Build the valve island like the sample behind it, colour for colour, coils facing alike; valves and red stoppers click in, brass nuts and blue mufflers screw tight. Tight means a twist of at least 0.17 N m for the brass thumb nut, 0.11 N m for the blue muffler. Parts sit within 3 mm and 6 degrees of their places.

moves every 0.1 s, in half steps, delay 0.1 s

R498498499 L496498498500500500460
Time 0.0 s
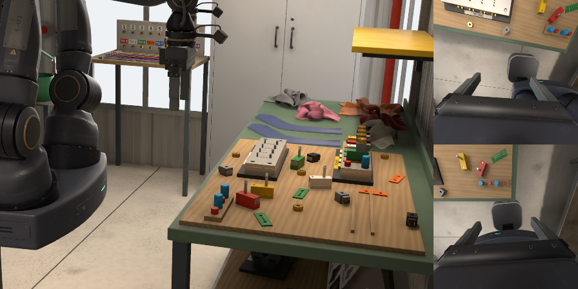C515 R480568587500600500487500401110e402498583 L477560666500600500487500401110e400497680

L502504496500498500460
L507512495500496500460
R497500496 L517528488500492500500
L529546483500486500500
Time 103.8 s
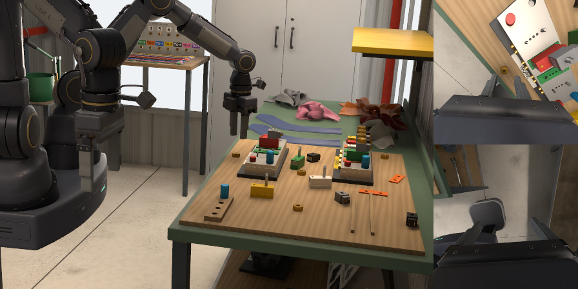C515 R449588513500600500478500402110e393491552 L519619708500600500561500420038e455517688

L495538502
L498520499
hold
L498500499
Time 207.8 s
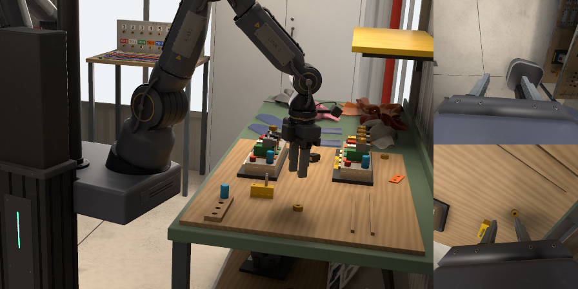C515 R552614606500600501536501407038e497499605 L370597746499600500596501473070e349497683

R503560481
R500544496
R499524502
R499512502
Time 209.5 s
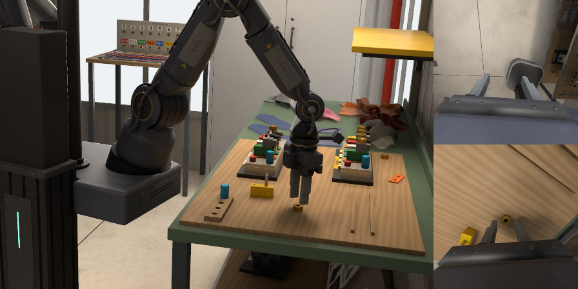C515 R552627601499600500536501407038e506506597 L370597746499600500596501473070e349497683

R497520501
R497520501
R498518499
R498512499
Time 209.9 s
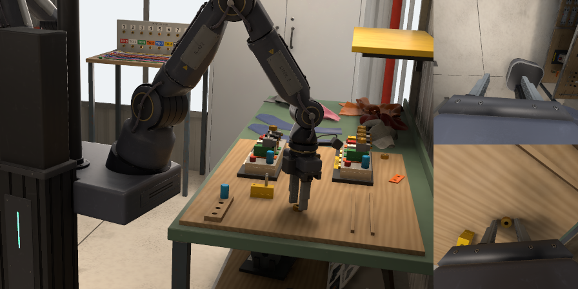C515 R552631602499600500536501407038e508508595 L370597746499600500596501473070e349497683

hold
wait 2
R500500500501500498478
hold
R498500499
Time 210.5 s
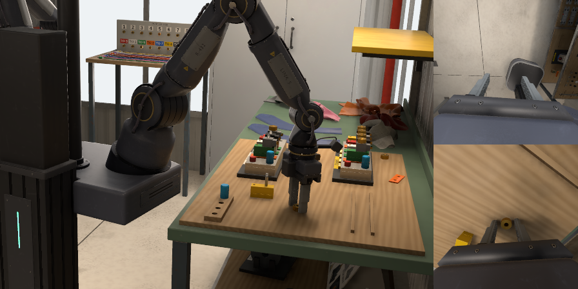C515 R552632602500600500536501407038e509509595 L370597746499600500596501473070e349497683

hold
hold
hold
hold
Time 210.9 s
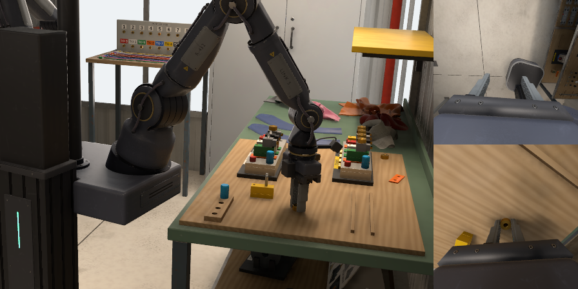C515 R552633601500600501536501407022e509509595 L370597746499600500596501473070e349497683

hold
R498488499
R498474499500498500500
R498454504500494500500
R497438510500490500500
R494426526500478500500
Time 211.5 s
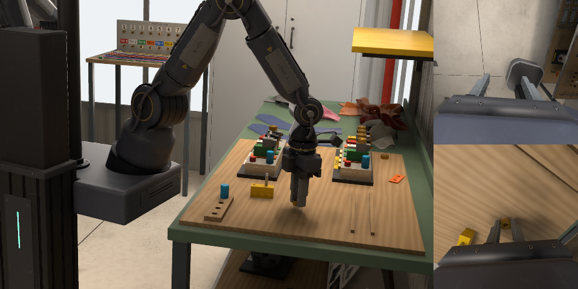C515 R552628602500600501538501408022e506506597 L370597746499600500596501473070e349497683

R490428542500464500500
R488440563500446500500
R484454584500430500500
R480466602500414500500
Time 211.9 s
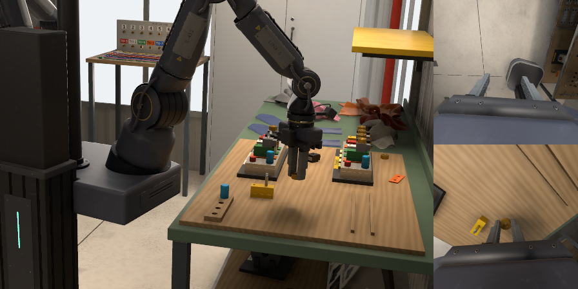C515 R550613610500600500560500420022e496499605 L370597746499600500596501473070e349497683

R478470614500402500500
R476470622502394501500
R476468627502392501500
R478470623502394501500
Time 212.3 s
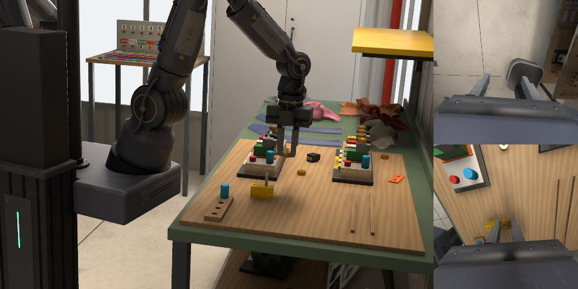C515 R546607634500600500597500477022e493497608 L370597746499600500596501473070e349497683

R478470623500394500500e550524481
R481474609503406499500e561530482
R482476594503418499500
R483480581503432499500
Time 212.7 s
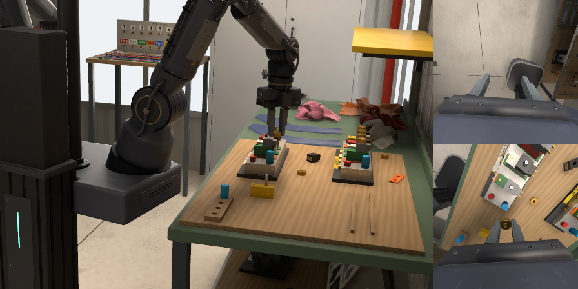C515 R542601656500600499591501541022e501501605 L370597746499600500596501473070e349497683

R488488563500448500500
R491504545500462500500
R493518528500474500500
R496524512502488501500
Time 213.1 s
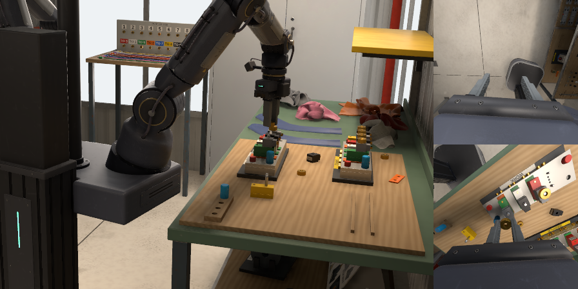C515 R539599673500600500561500580022e513508607 L370597746499600500596501473070e349497683

R496522503
R498514499
hold
hold
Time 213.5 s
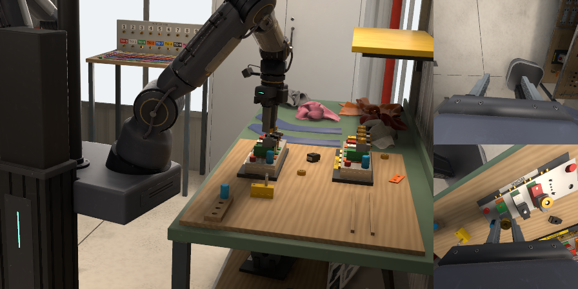C515 R538603675499600500556500583022e517510607 L370597746499600500596501473070e349497683

hold
hold
hold
R500498496
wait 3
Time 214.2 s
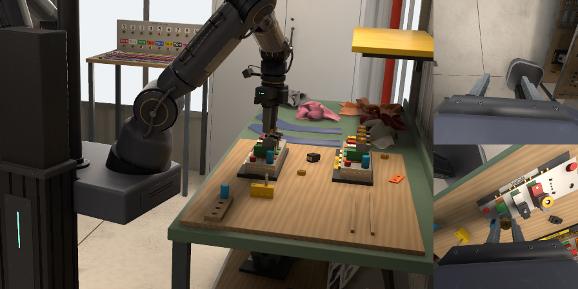C515 R539603674499600500556500583022e517510607 L370597746499600500596501473070e349497683

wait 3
R496502498
R496506498
R497508496
R499510497
R499510497
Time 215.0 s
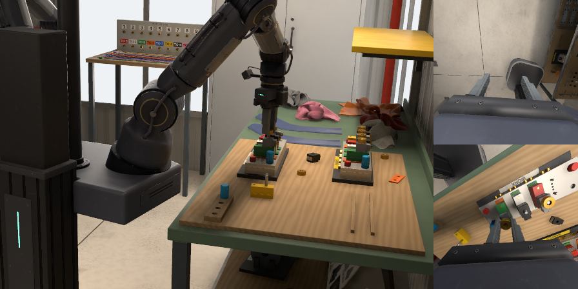C515 R538604674499600500556500583022e517511607 L370597746499600500596501473070e349497683

R498510499501502498500
R498506499500518500500
R498502499500542500500
R499502497500572500500e495494506
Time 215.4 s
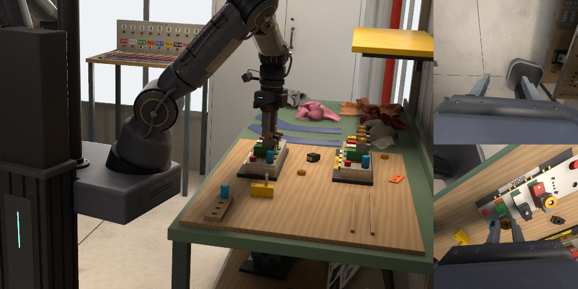C515 R538606674500600501558500582022e518511608 L370597746499600500596501473070e349497683

R497502496500596500500
R497502496499610502500
R497502496499612502500
R497502496499612502500
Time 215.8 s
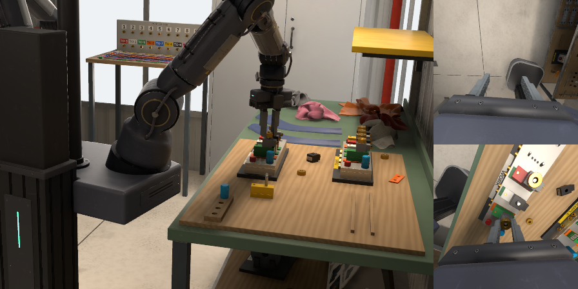C515 R538606674500600501592500540022e516509610 L370597746499600500596501473070e349497683

R497502496499610502500e491494509
R497502496499612502500
R497502496499612502500
R496502496498612499500
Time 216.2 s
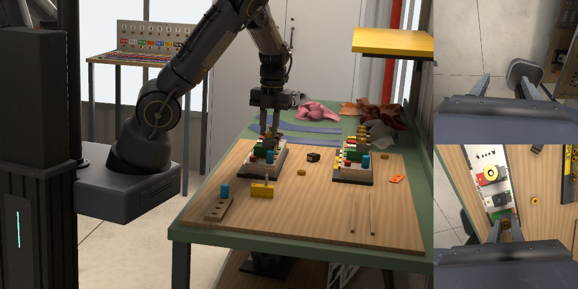C515 R538606674499600501588501453022e513507612 L370597746499600500596501473070e349497683

R496502496497612501500
R496502496499612502500
R496502496499614502500e497496505
R496502496499614502500
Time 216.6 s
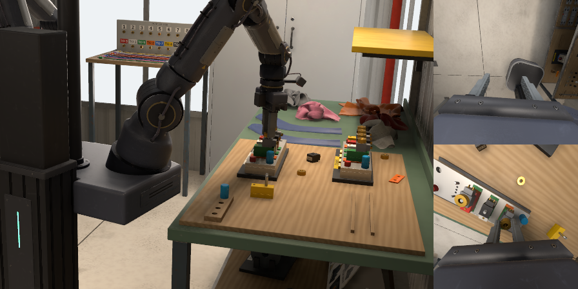C515 R538607674500600501529501404022e511505614 L370597746499600500596501473070e349497683

R495502497497614501500
R495502497497614501500
R495502497499612502500
R495502497499614502500
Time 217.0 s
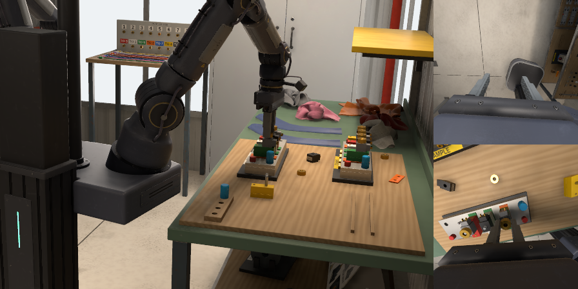C515 R538607674500600501460501408022e510504616 L370597746499600500596501473070e349497683

R495502497499612502500
R495502497499612502500e500500504
R495502497499606502500
R495502497499588502500
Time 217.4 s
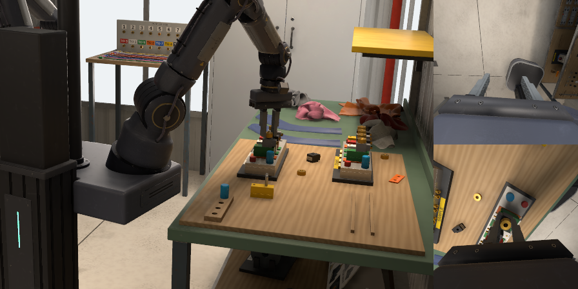C515 R538607674500600501407500465022e508503617 L370597746499600500596501473070e349497683

R495502497499562502500
R495502497500534500500
hold
hold
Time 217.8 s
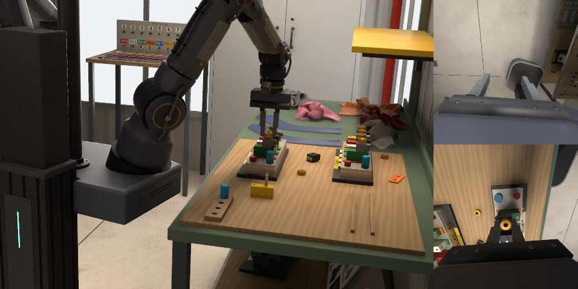C515 R538607674500600501402500520022e507502618 L370597746499600500596501473070e349497683

hold
R496502500497500501510
hold
hold
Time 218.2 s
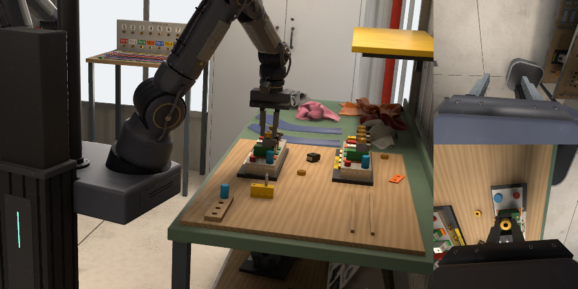C515 R538607674500600500402500521022e508503618 L370597746499600500596501473070e349497683

R495502497
hold
hold
hold
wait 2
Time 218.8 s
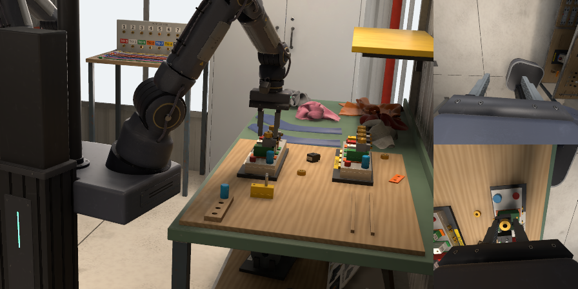C515 R538607674500600500402500521032e508503618 L370597746499600500596501473070e349497683

hold
R499498497500488500500
R499498497500466500500
R501498498500436500500
